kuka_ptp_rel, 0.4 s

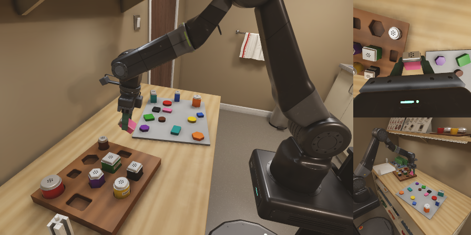R joints -3 46 74 1 53 -8, 654 -27 112, 12 2 -99, 18 -98 0, 45. Torso joints 499. Camera 384 537 497, 13 -86 -50, -98 -20 8

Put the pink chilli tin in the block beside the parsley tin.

PTP_REL {A1 0.18, A2 -5.36, A3 10.20, A4 8.91, A5 -14.91, A6 -18.31}
GRIP(28.3)
